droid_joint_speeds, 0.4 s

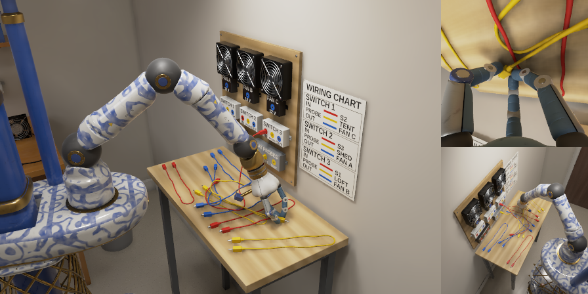R joints 17 45 6 99 -52 20 -21, 617 -168 14, 34 -27 -90, 58 81 -3, 12, tips 0 -29 146, 3 2 146, -9 3 149. Torso joints 508. Base. Camera 178 -1123 771, 23 87 -44, 96 -28 -4

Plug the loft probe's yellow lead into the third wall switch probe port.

[0.03, -0.05, 0.04, 0.01, 0.03, 0.04, -0.05, 1.00, 0.000, 0.017, -0.004, -0.021, -0.012, -0.011, 0.021, -0.013, -0.011, 0.000, 0.000, 0.000, 0.000]
